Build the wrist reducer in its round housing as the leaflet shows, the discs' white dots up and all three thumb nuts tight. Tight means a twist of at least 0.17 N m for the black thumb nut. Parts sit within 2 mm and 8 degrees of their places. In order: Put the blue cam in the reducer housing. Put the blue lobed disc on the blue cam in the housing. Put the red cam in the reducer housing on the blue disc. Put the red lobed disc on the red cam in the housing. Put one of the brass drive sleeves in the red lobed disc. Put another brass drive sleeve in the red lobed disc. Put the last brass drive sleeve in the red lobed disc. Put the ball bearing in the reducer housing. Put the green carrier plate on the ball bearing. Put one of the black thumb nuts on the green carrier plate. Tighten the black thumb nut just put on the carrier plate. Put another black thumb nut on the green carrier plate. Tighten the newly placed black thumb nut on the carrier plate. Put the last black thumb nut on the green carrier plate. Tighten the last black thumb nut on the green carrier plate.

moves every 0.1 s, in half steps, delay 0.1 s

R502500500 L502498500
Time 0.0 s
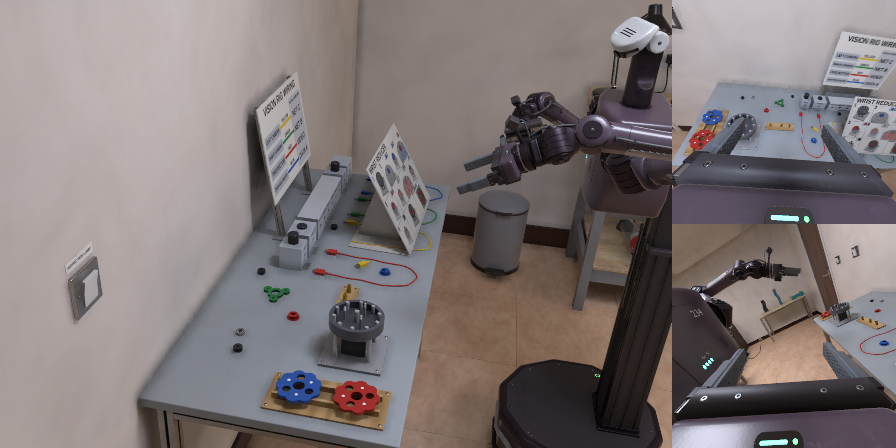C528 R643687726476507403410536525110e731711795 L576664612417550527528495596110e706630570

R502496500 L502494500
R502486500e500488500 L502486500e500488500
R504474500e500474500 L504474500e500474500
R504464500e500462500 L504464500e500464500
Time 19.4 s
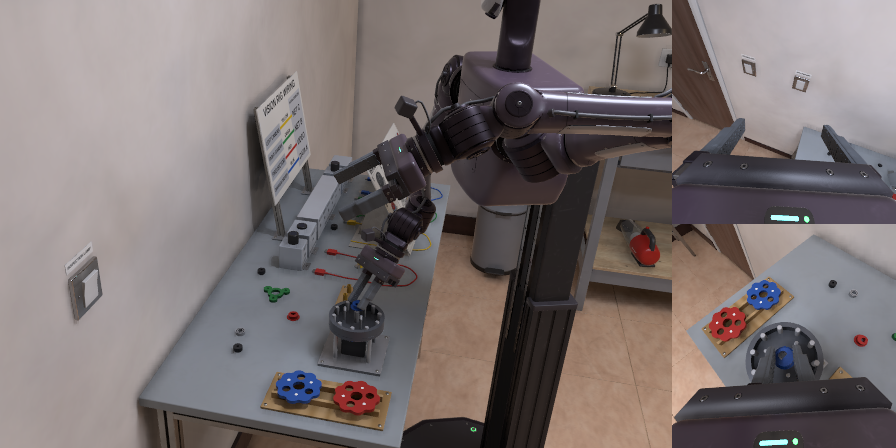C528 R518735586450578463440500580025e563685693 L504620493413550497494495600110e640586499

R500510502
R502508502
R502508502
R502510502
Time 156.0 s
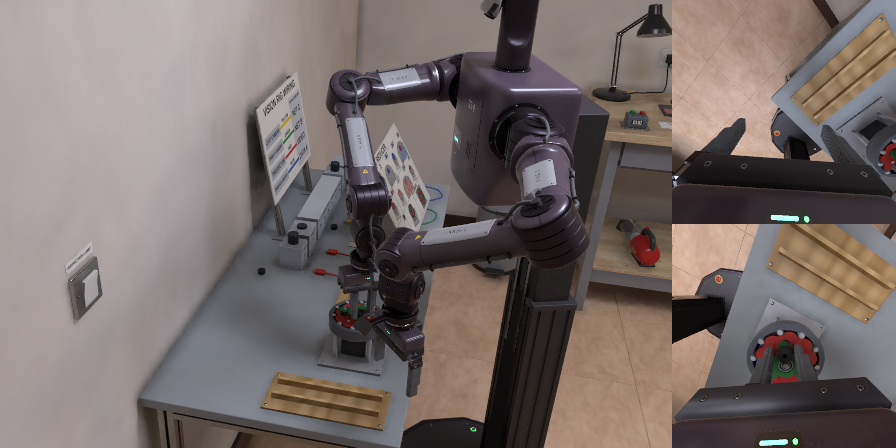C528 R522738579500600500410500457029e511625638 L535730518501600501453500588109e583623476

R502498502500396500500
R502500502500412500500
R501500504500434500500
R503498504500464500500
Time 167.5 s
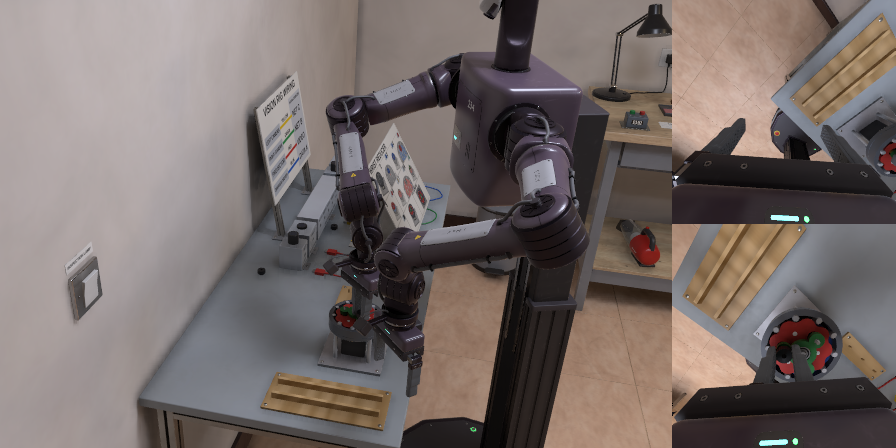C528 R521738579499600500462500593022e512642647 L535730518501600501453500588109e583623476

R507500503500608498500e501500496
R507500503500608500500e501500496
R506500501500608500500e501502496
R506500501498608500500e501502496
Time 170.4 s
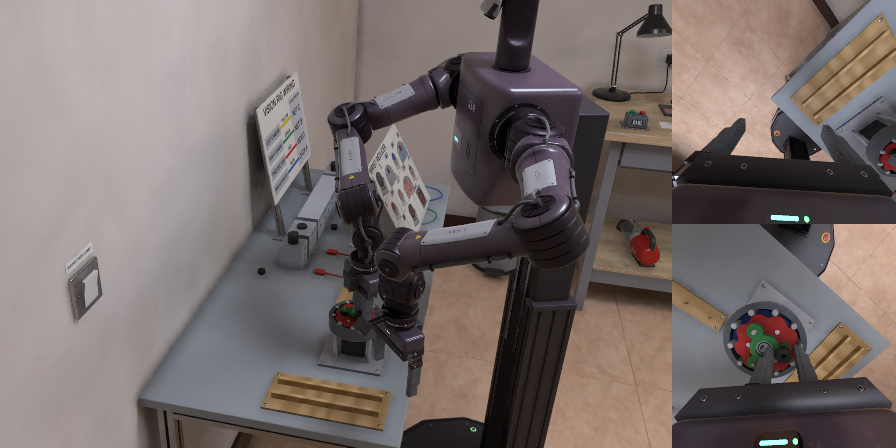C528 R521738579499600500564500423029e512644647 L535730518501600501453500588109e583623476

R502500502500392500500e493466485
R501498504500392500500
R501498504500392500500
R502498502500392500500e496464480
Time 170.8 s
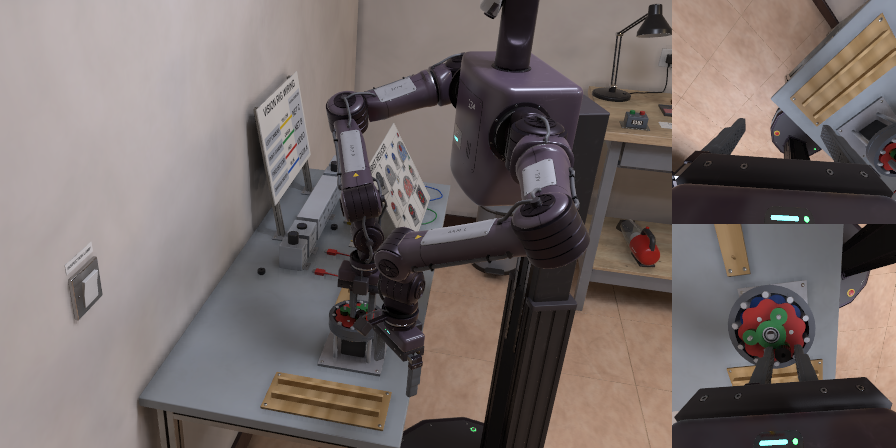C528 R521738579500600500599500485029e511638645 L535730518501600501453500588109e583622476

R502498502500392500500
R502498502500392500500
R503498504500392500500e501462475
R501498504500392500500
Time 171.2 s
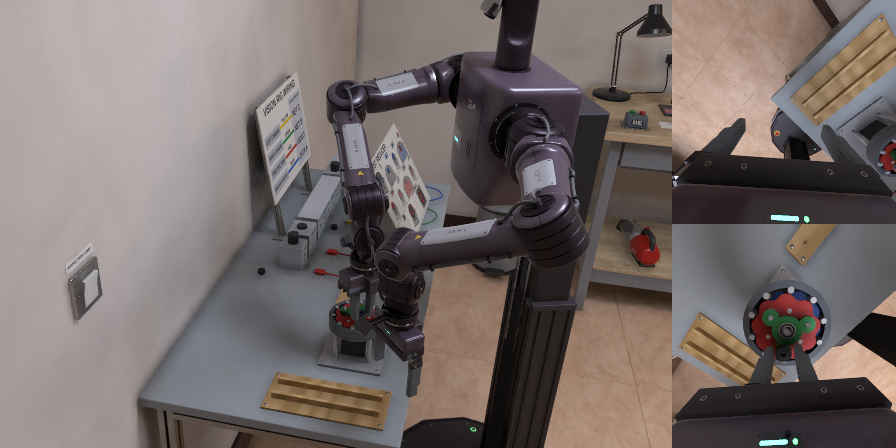C528 R522738579500600500571500570029e511628640 L535730518501600501453500588109e583622476

R500498502500390500500e503478483
R502500502500390500500e501498496
R503498504500392500500e501498496
R501498504500392500500e501500496
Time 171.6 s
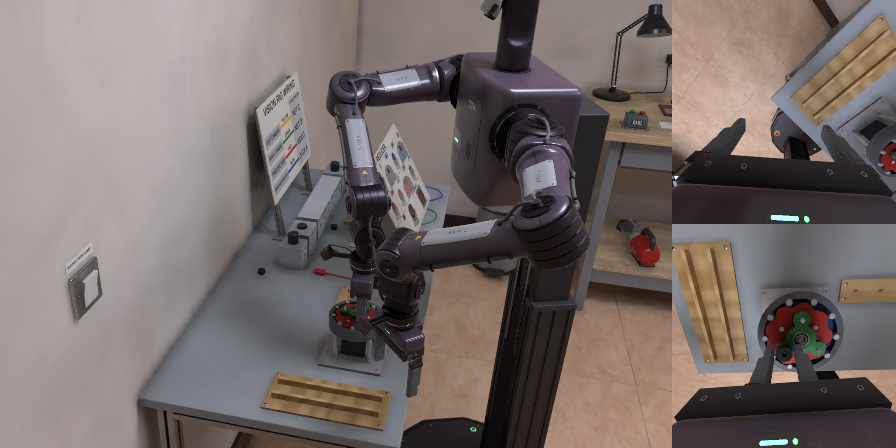C528 R522738579500600500506500600029e511625638 L535730518501600501453500588109e583623476

R502498502498392500500e500504500
R502500502498392500500e500504500
R502498502500392500500e501498496
R502498502500392500500e501500496
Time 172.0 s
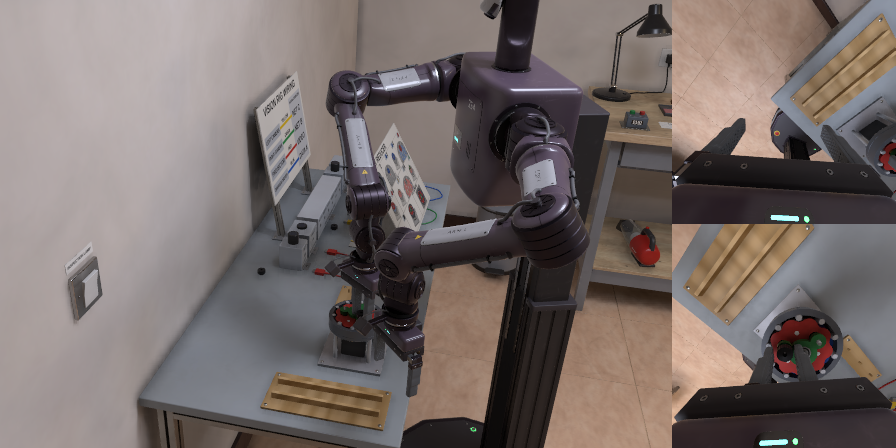C528 R522738579500600500430500572029e511625639 L535730518501600501453500588109e583622476

R502498502500392500500e501502496
R501500504500392500500e501502496
R501500504500390500500e501500496
R500498502498390500500e500500500
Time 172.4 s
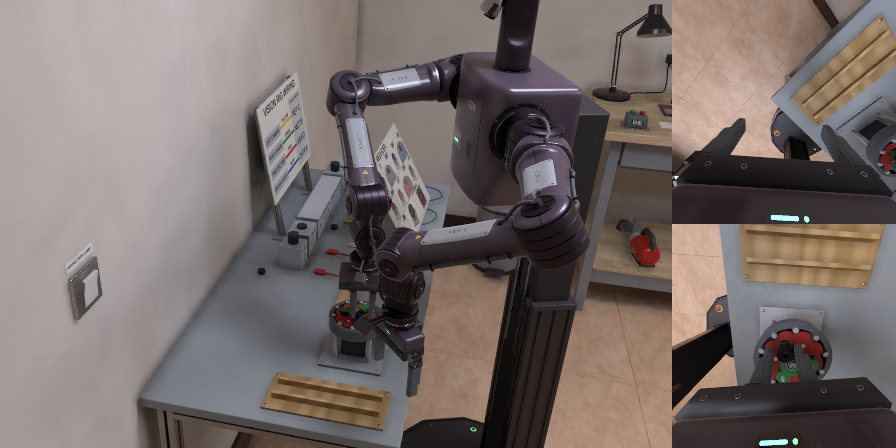C528 R522738579500600500400500497029e511625638 L535730518501600501453500588109e583623476

R502498502500392500500e500504502
R502500502500392500500e501504496
R502500502500394500500e501502496
R502498502500412500500
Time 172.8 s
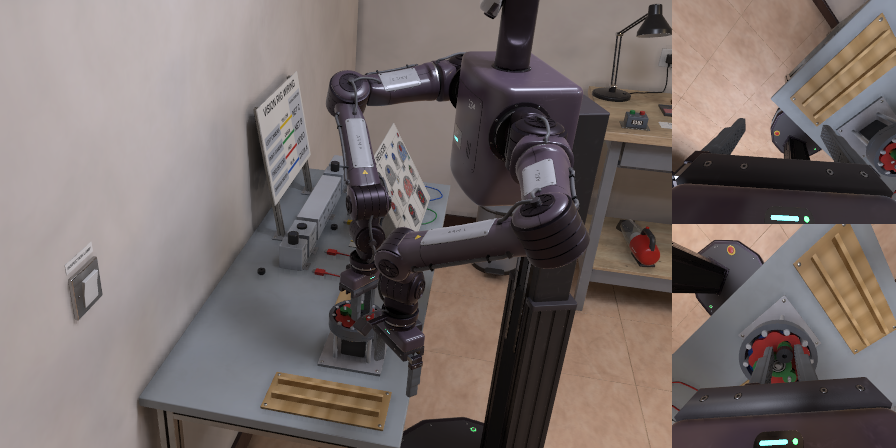C528 R521738579500600500435500424029e511625638 L535730518501600501453500588109e583623476

R502498502500434500500
R501498504500464500500
hold
hold
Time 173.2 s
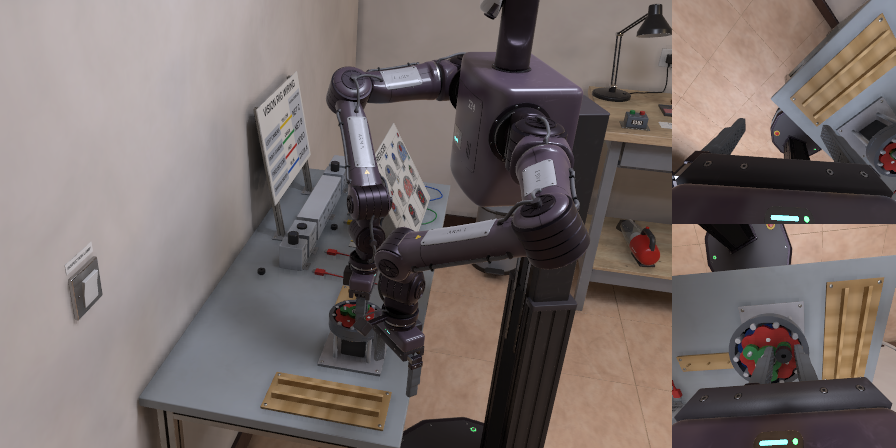C528 R521738579500600500480500402029e511622636 L535730518501600501453500588109e583623476

R502498502500500500489
hold
hold
hold
hold
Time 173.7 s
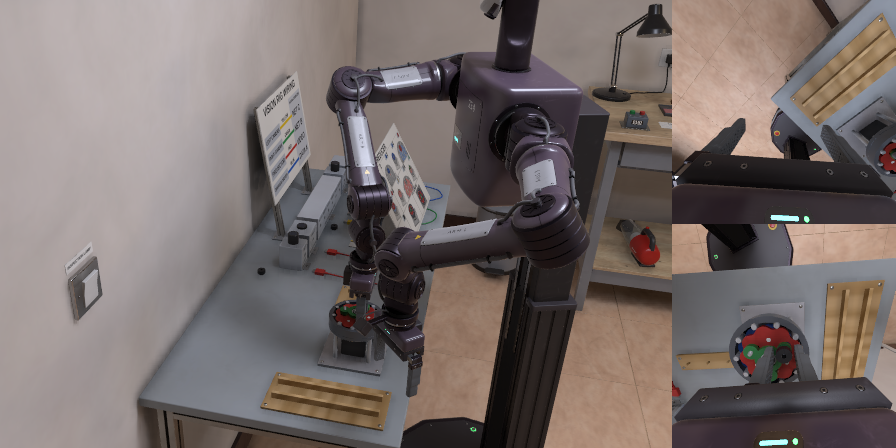C528 R522738579500600500480500402026e511622636 L535730518501600501453500588109e583623476

hold
hold
R500500502498500500494
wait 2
R500500502500526502500
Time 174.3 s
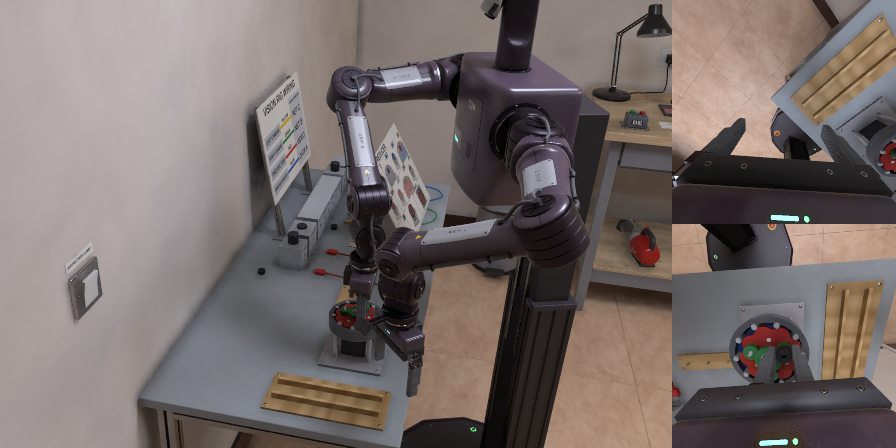C528 R522738579500600500480500402022e511622636 L535730518501600501453500588109e583623476

R500500502500556502500
R500500502498580500500
R500500502498598500500
R503500504500608500500
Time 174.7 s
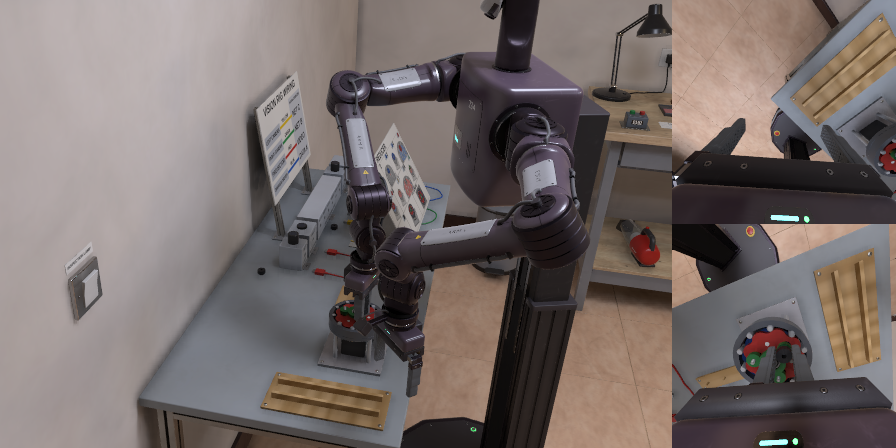C528 R521738579500600500438500422022e511628640 L535730518501600501453500588109e583623476

R503500504500610500500
R503500504498608500500
R503500504498608500500
R503500504500608500500
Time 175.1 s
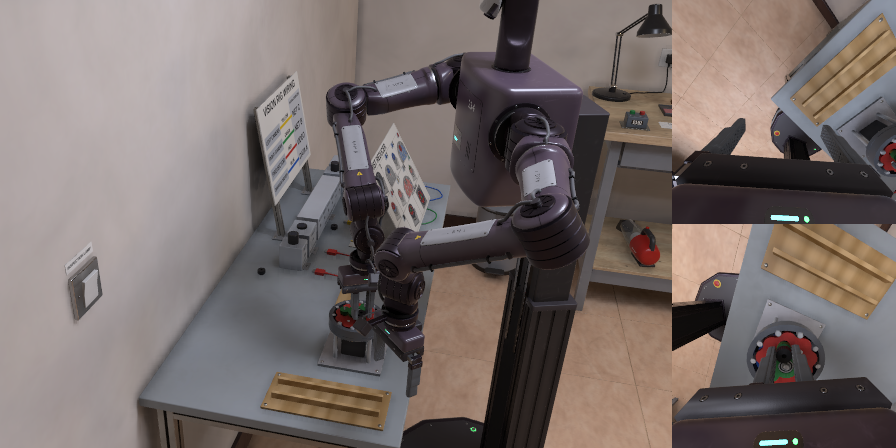C528 R521738579499600500402499483022e511634643 L535730517501600501453500588109e583623476

R505500503500608498500
R505500503500610498500
R505500503500608500500e505516503
R505500503500608500500e500496498
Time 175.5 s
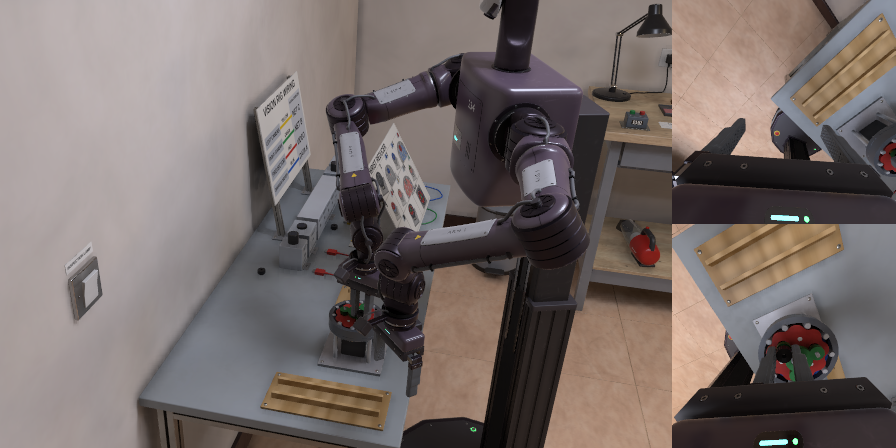C528 R521738579500600500421500561022e512642647 L535730518501600501453500588109e583623476

R505500503500608500500e500500500
R507500503500608500500e500500500
R507500503500608500500e501500496
R506500501500608500500e501500496
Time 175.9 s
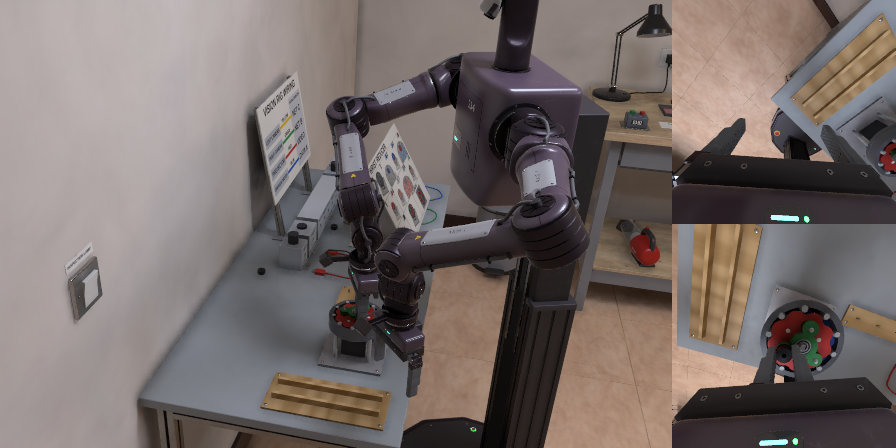C528 R521738579499600500492500600022e512642647 L535730518501600501453500588109e583623476

R506500501498608498500e500498498
R506500501498608500500e500500500
R506500501500608500500e501500496
R506500501500608498500e502502498
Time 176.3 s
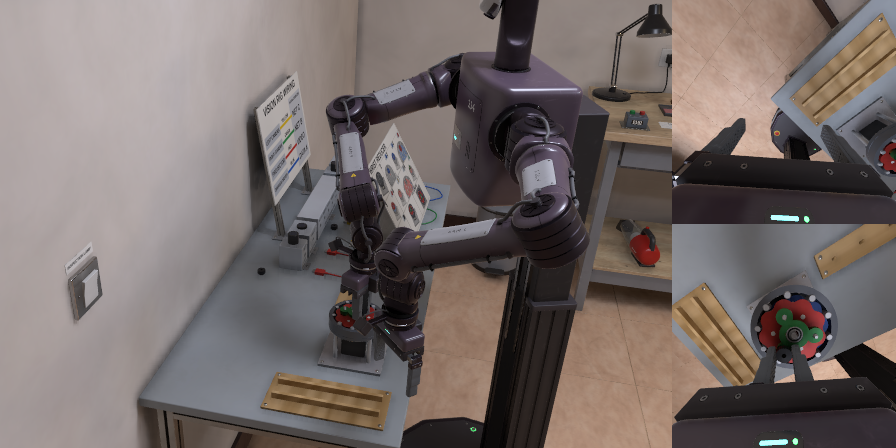C528 R521738579499600500568500573022e512642647 L535730518501600501453500588109e583623476

R506500501498608498500e501502496
R504500499498608500500e500500498
R504500499498608500500e502504498
R504500499498608500500e502504500
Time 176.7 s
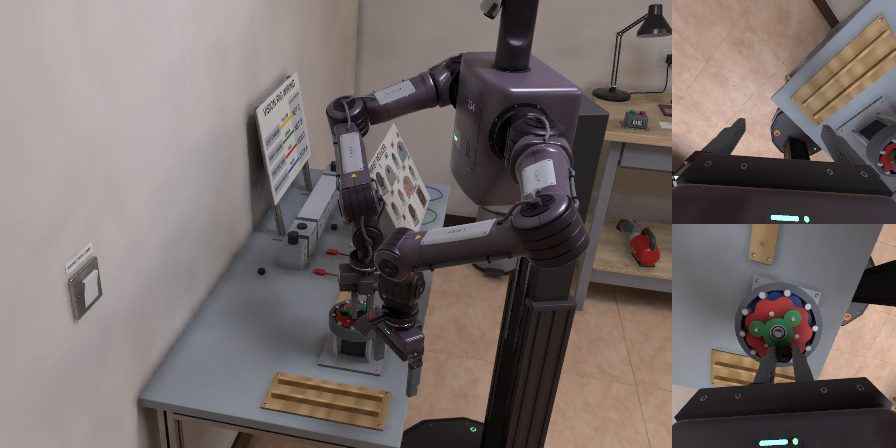C528 R521738579499600500599501489022e512643647 L535730518501600501453500588109e583623476

R504500499498608500500e502506502
R504500499498610500500
R504500499498606500500
R502500500498588500500e507522507
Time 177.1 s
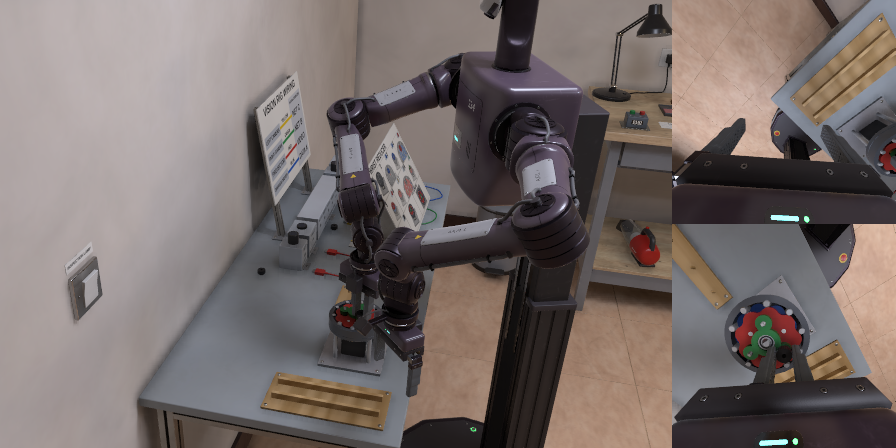C528 R521738579499600501567501426022e513645648 L535730518501600501453500588109e583622476

R502500502498566498510
R502500502498536498507
hold
hold
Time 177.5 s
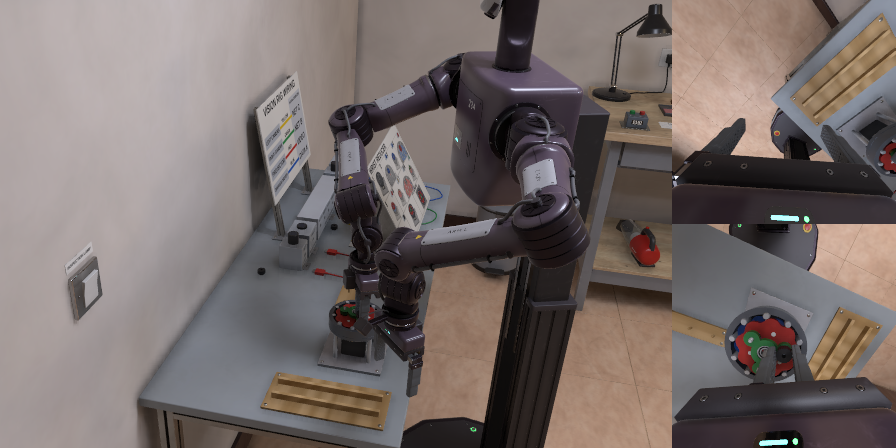C528 R522738579500600500523500403027e514649649 L535730518501600501453500588109e583622476

R502498502500500500500
hold
hold
hold
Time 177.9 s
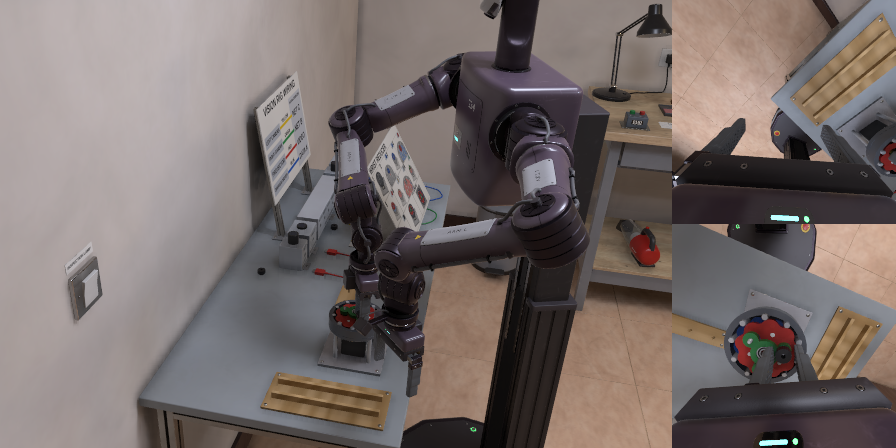C528 R522739579500600500522500402029e514649649 L535730518501600501453500588109e583622476

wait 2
R500498502500474500500
R500498502500444500500
R503498504500420502500
R502498502500402500500e490468490
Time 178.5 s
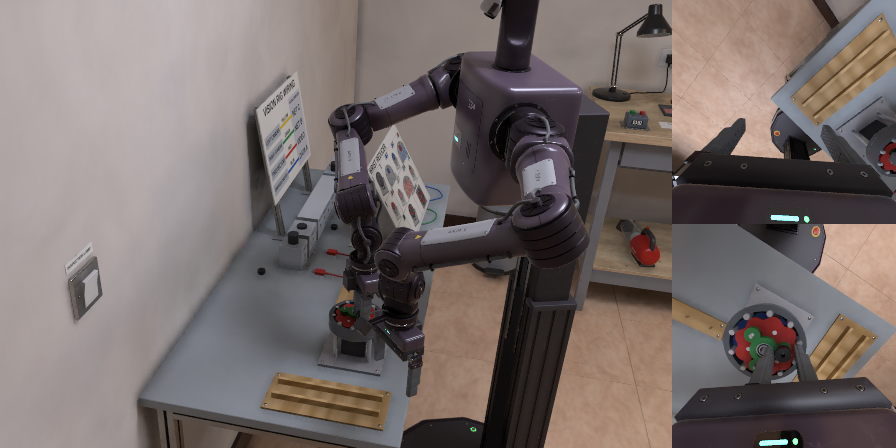C528 R521739579500600500541500409029e514647649 L535730518501600501453500588109e583622476

R502498502500394500500
R502498502500392500500
R502500502500390500500e493462485
R501500504500390500500
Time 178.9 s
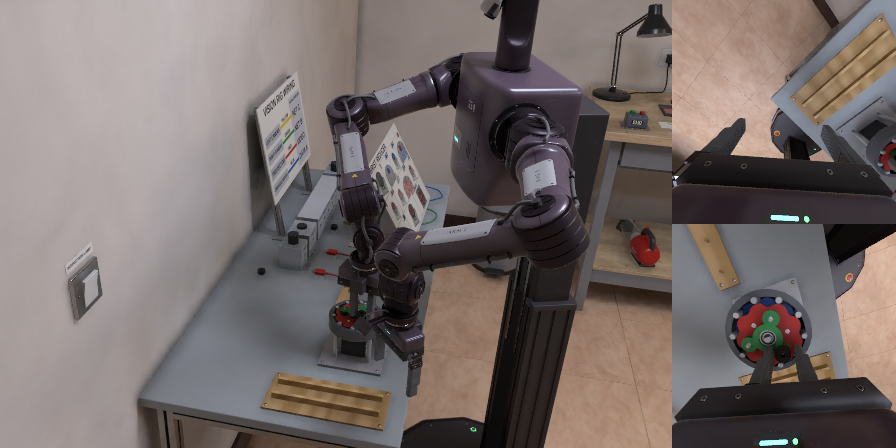C528 R522738579500600500594500465029e512641646 L535730518501600501453500588109e583623476

R502498502500392500500
R502498502500392500500
R501498504500392500500e499460476
R502498502500392500500
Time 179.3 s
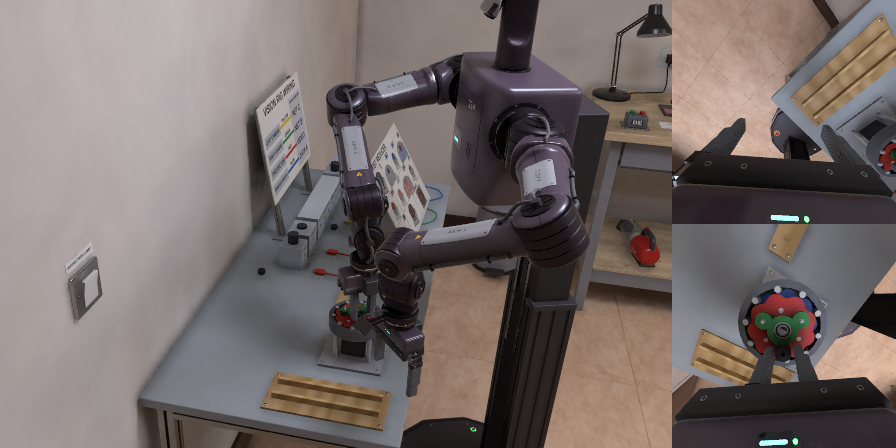C528 R522739579500600500589500546029e511633643 L535730518501600501453500588109e583623476

R502498502500392500500
R503498504500392500500e502478489
R501498504500392500500e501492496
R500498502500392500500e501500496
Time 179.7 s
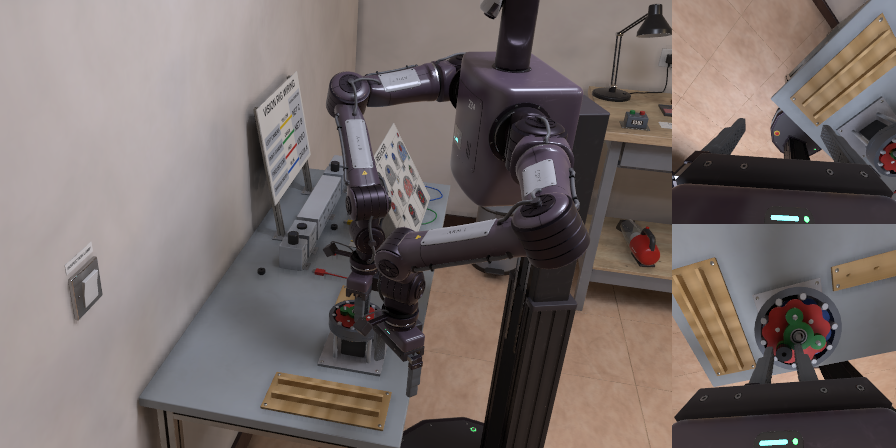C528 R522738579500600500526500597029e511625638 L535730518501600501453500588109e583622476

R500498502500392500500e501502496
R502498502498392500500e499504504
R502500502498392500500e500506500
R502500502500392500500e501504496
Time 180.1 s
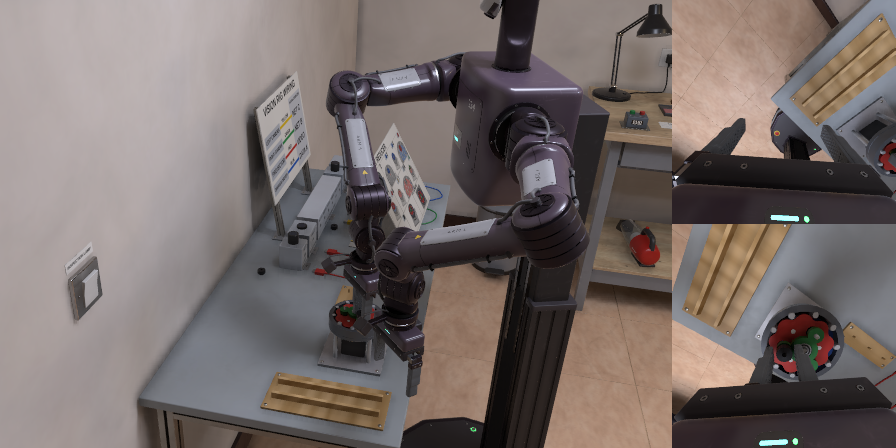C528 R521739579500600500438500579029e511626639 L535730518501600501453500588109e583622476

R502498502500392500500e501500496
R503498504500390500500e501496496
R501498504500392500500e501496496
R502500502500392500500e502498498
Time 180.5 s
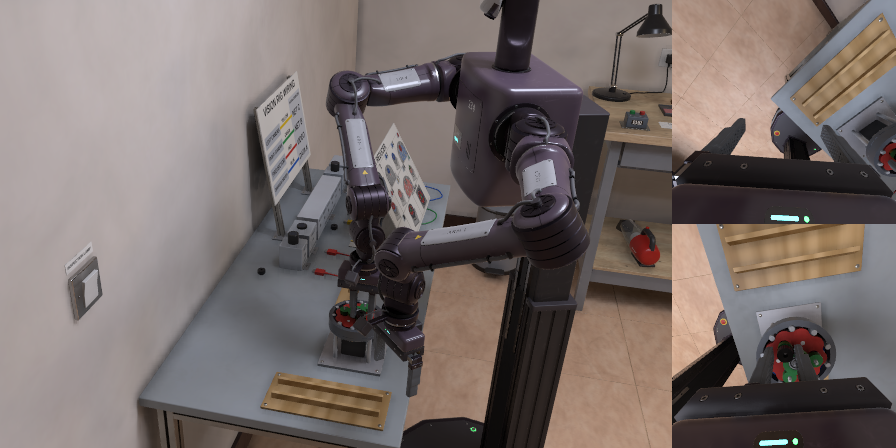C528 R522738579500600500400500507029e511625638 L535730518501600501453500588109e583622476

R500498502500392500500e500502502
R500498502500392500500e500508500
R502500502500390500500e500502502
R502498502500394500500e501502496
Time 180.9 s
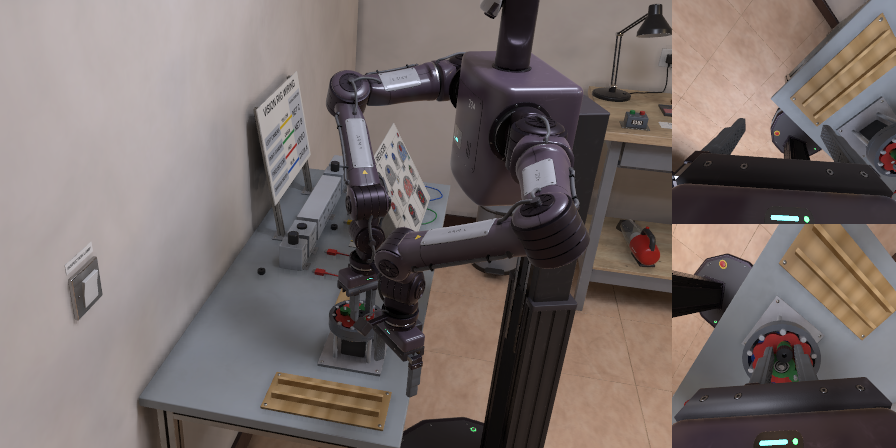C528 R521739579500600500427500432029e511625638 L535730518501600501453500588109e583623476

R502498502500412500500
R503500504500434500500
R501498504500464500500
hold
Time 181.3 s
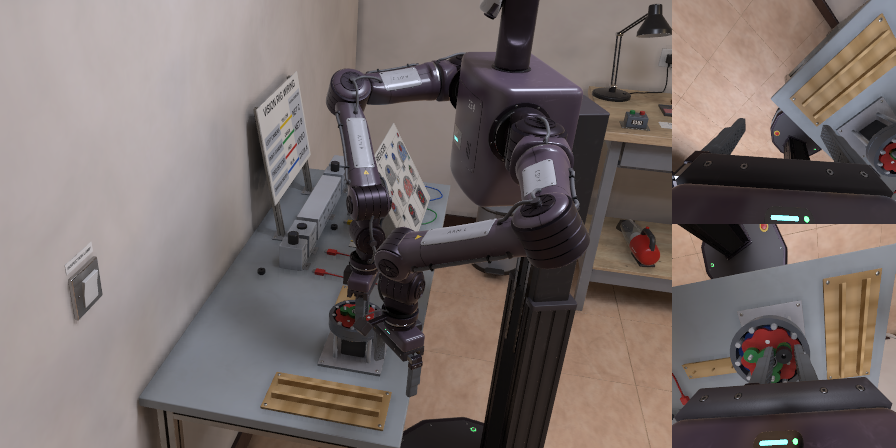C528 R522739579500600500475500403029e511623637 L535730518501600501453500588109e583623476

hold
R502500502498500500471
hold
hold
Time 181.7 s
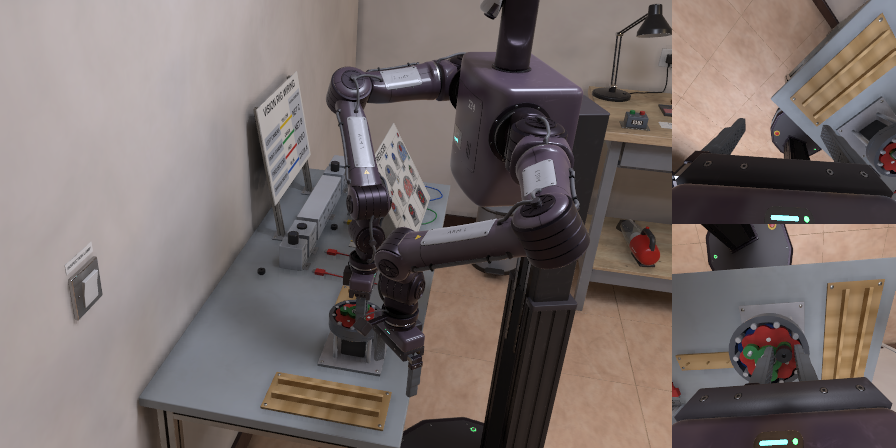C528 R521739579500600500480500402029e511622637 L535730518501600501453500588109e583623476

hold
hold
hold
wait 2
R502498502500534500500
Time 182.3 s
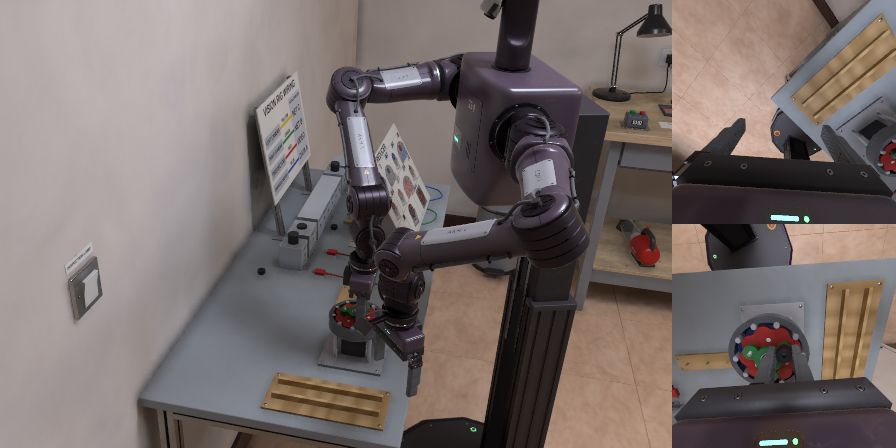C528 R521739579500600500480500402022e511623637 L535730518501600501453500588109e583623476

R502498502500570500500
R502498502500592500500
R502498502500602500500
R502498502500606500500
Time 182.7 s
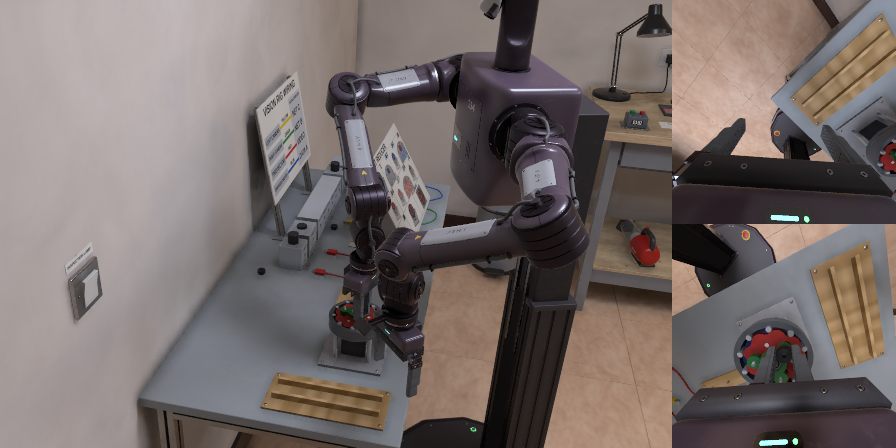C528 R521739579500600500440500420022e511627639 L535730518501600501453500588109e583623476

R503498504500608500500
R503498504498608500500
R503498504498608500500
R505498503500608500500
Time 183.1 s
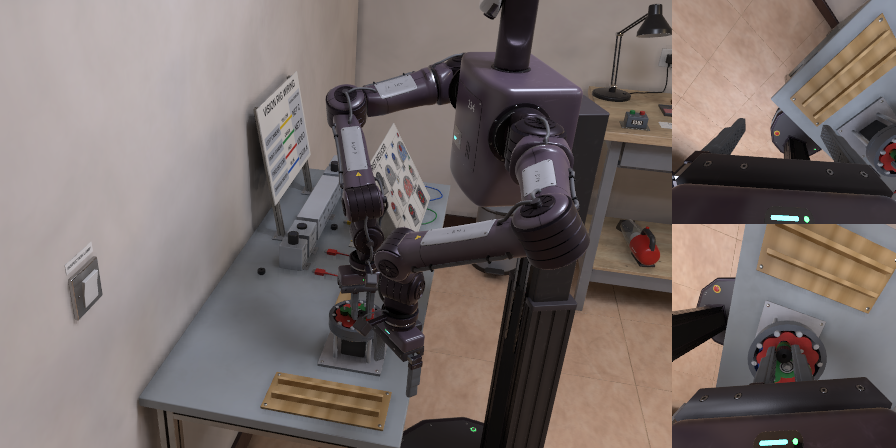C528 R521739579500600500401500490022e511636644 L535730517501600501453500588109e583623476

R505498503500606500500
R505498503500596500500
R505498503500580500500e502506500
R505498503500546500500
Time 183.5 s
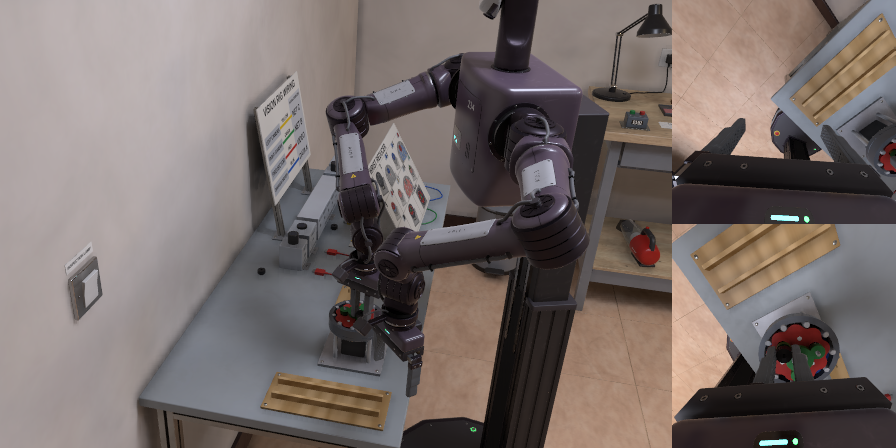C528 R521739579499600500423499564022e512643647 L535730518501600501453500588109e583623476

R505498503500516500500
hold
hold
R505498503500518500500
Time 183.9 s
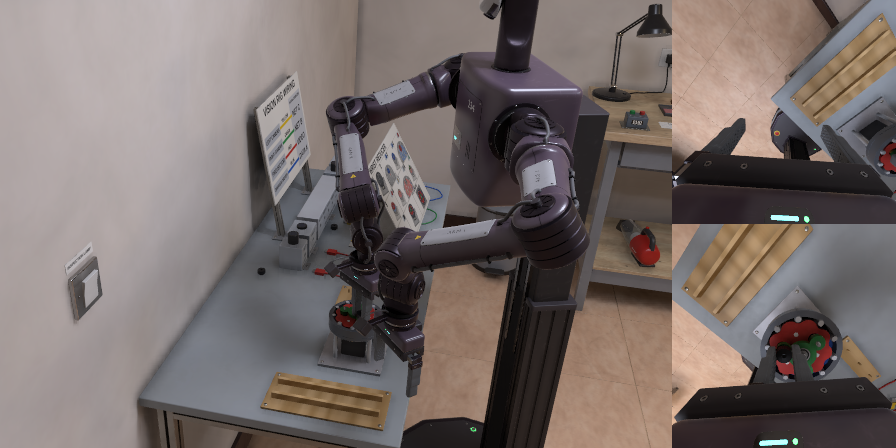C528 R521739579499600500438499579022e512643647 L535730518501600501453500588109e583623476

R505498503500540500500e502504500
R507498503500548500500e499492494
R507498503500548500500
R507498503500548498500e501502496
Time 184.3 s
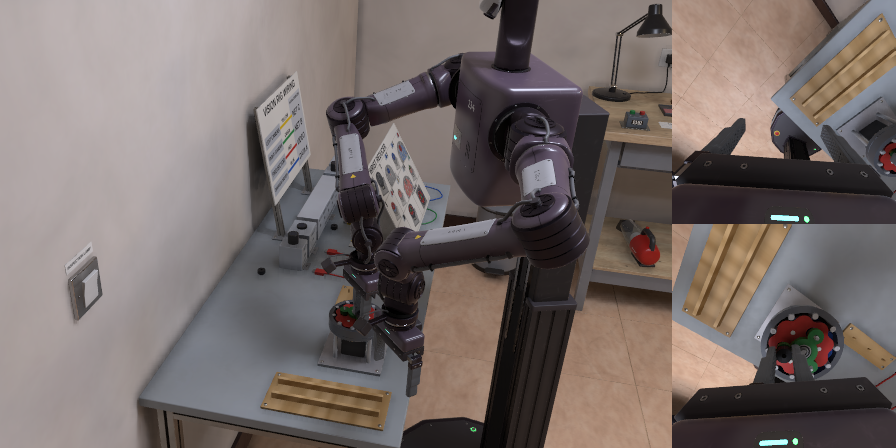C528 R521739579499600500460499591022e512643647 L535730518501600501453500588109e583622476

R507498503500548498500
R506498501500548500500e499496496
R504498501500548500500e499492494
R504498501500548500500
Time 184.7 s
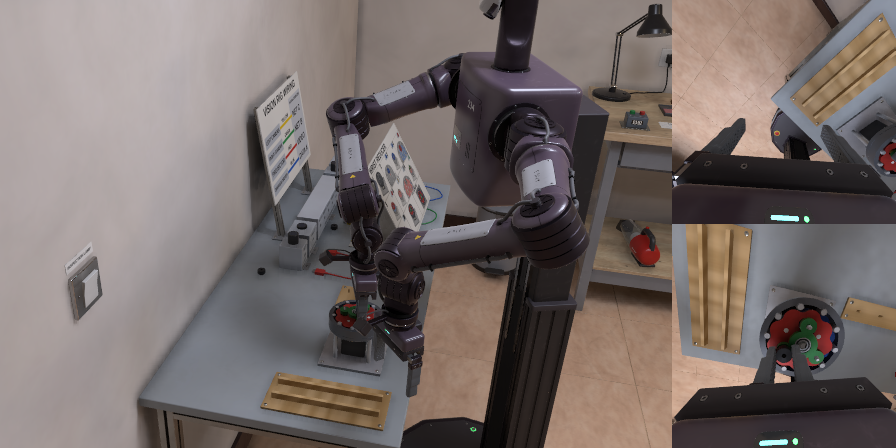C528 R521739579499600500496500600022e512643647 L535730518501600501453500588109e583623476

R504498501498548500500e500498498
R504498501498548500500e497492496
R504498501500548500500
R504498501500550498500
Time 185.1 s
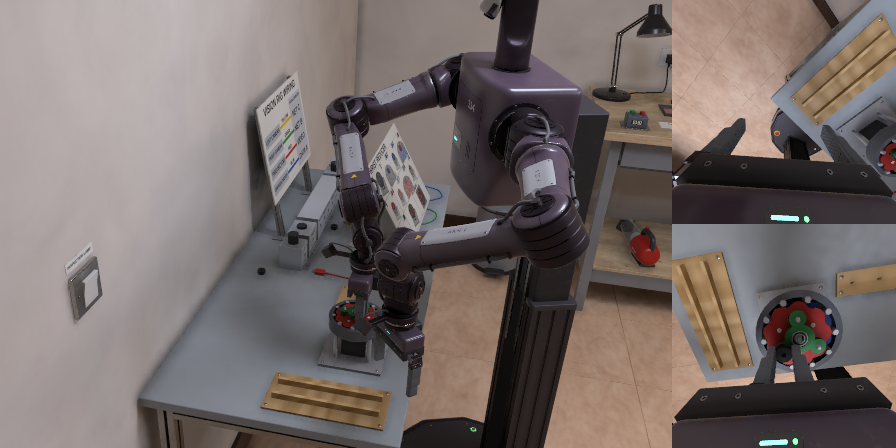C528 R521739579499600500532500595022e512642647 L535730518501600501453500588109e583623476

R504498501500550498500e502502498
R502498502500550500500e499490494
R502498502500546500500
R503498504500530500500
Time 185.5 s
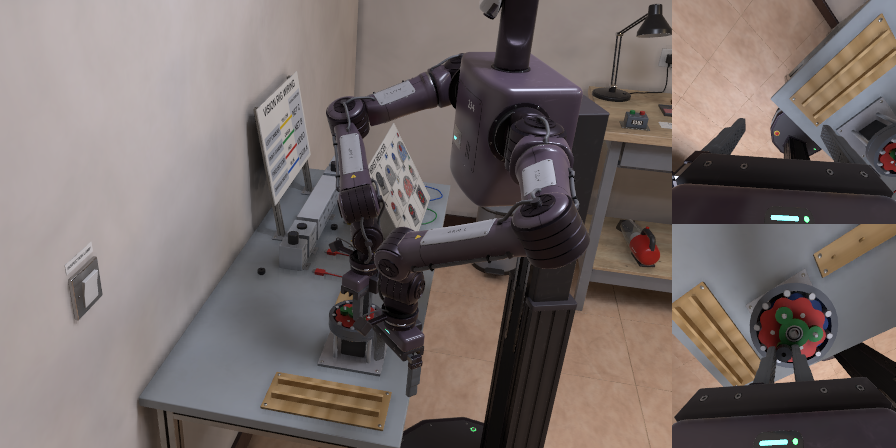C528 R522739579500600500564500577022e512643647 L535730518501600501453500588109e583622476

R501498504
hold
hold
R501498504500502500510
R501498504500502500508
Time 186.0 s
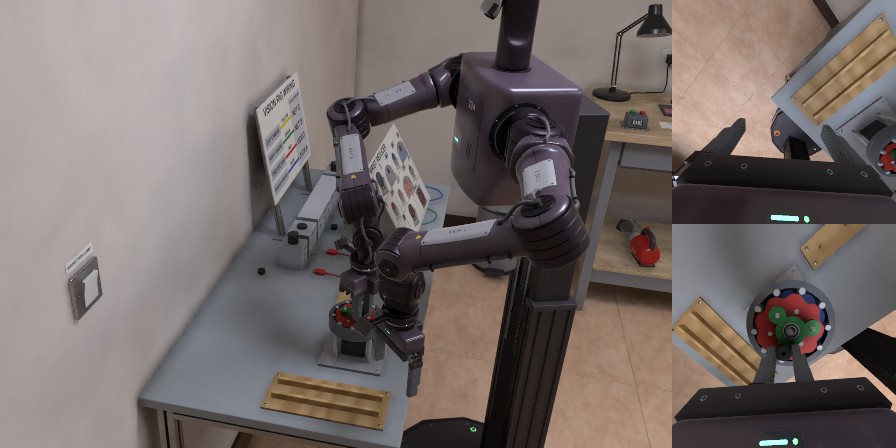C528 R522739579500600500573500568022e512643647 L535730518501600501453500588109e583622476

hold
hold
hold
hold
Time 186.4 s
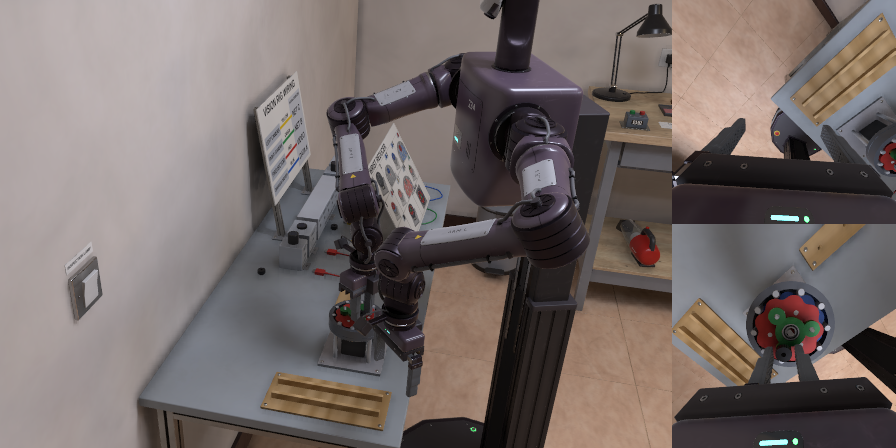C528 R521739579500600500574500567030e512643647 L535730518501600501453500588109e583622476

hold
hold
R503500504500498500470
hold
hold
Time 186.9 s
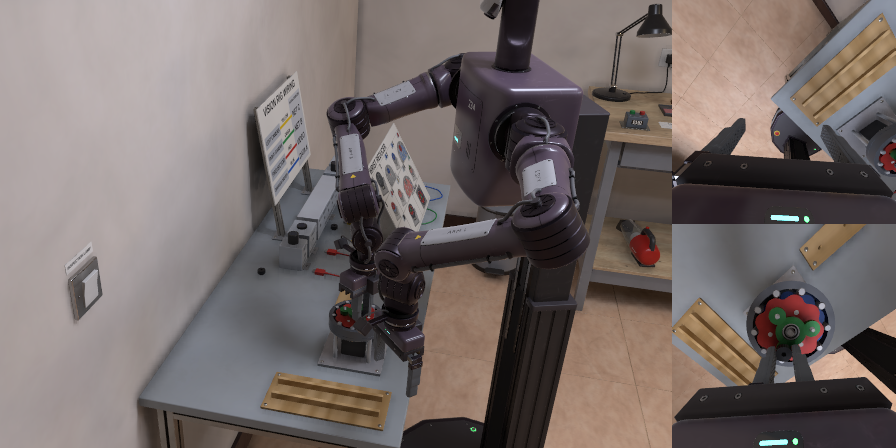C528 R521739579500600500574500568022e512643647 L535730518501600501453500588109e583622476

hold
R503500504500510500500
R503500504500528500500e500500500
R503498504500542500500e497490496
R503498504500544500500
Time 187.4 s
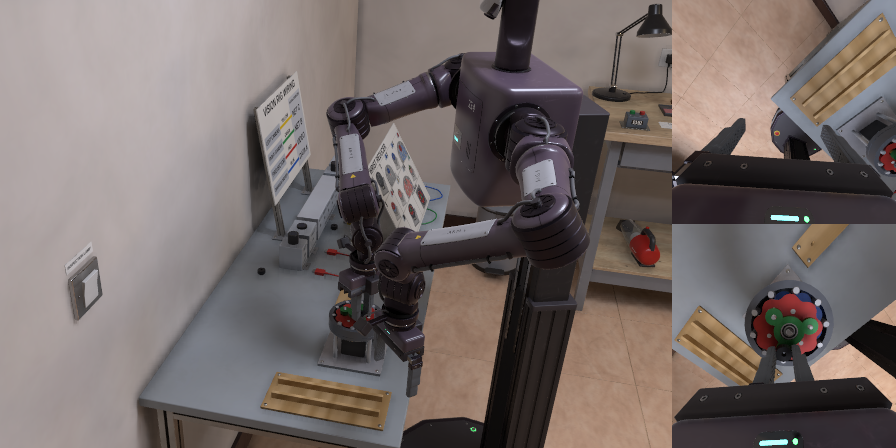C528 R521739579500600500582500557022e512643647 L535730518501600501453500588109e583623476

R503498504500544500500e502504498
R503498504500546500500
R503498504500546500500e499492494
R505498503500546500500
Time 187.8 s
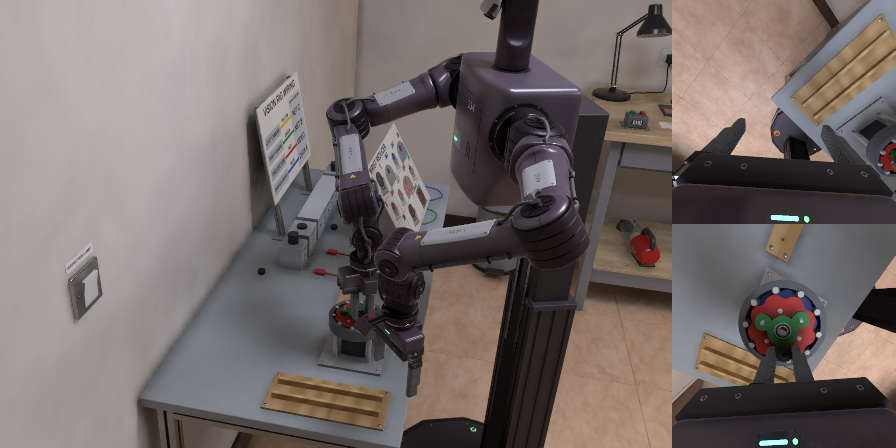C528 R521739579500600500597500524022e512643647 L535730518501600501453500588109e583623476

R504498501500536500500
R504498501500518500500
hold
hold
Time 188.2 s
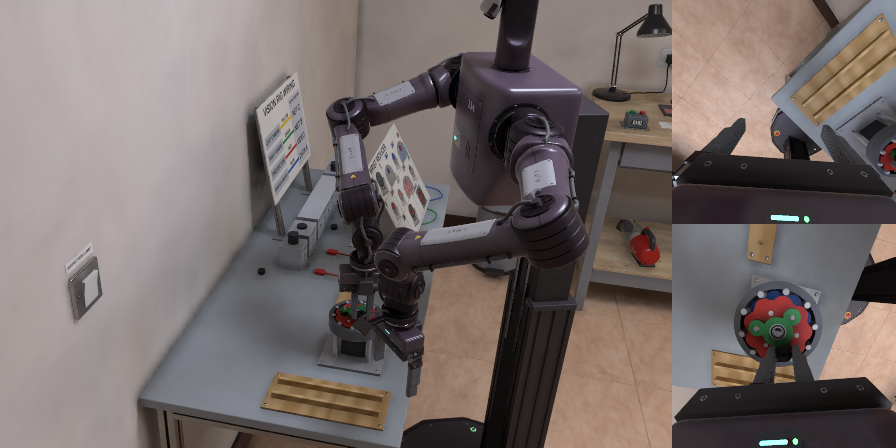C528 R521739579499600500600501508022e512643647 L535730518501600501453500588109e583623476

R505500503500502500510
R505500503500500500508
hold
hold
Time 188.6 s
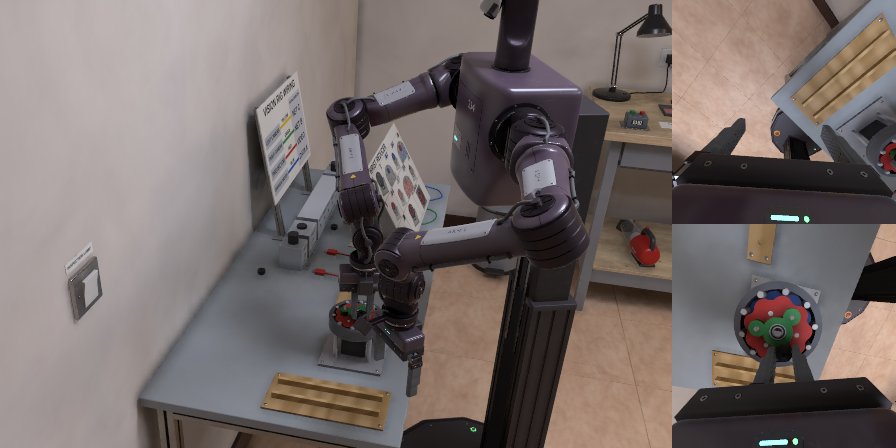C528 R521739579499600500600501507022e512643647 L535730518501600501453500588109e583623476

R502498502
hold
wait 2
R502492502
R500484502e496484499
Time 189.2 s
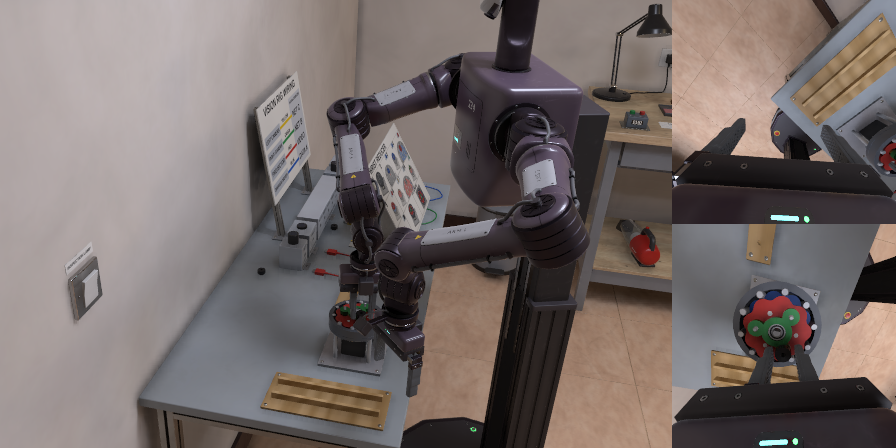C528 R521739579500600500600500508030e512643647 L535730518501600501453500588109e583623476

R495472505e491468498
R487464508500500500508e488456500
R476456523500494500500e485454519
R467448539500486500500e484446534
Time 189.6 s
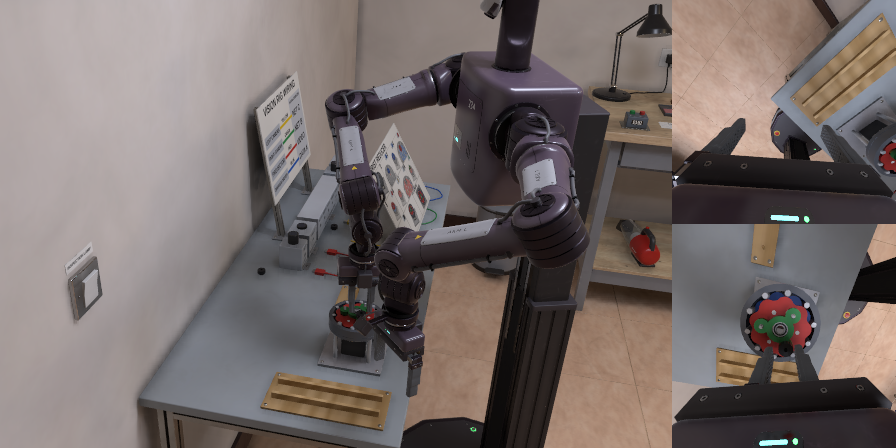C528 R519732580499600500600500508030e510635649 L535730518501600501453500588109e583623476

R462448560500482500500e484438556
R464454580500478500500e489442571
R467460594500476498500e496456584
R470466599500478498500e501462593
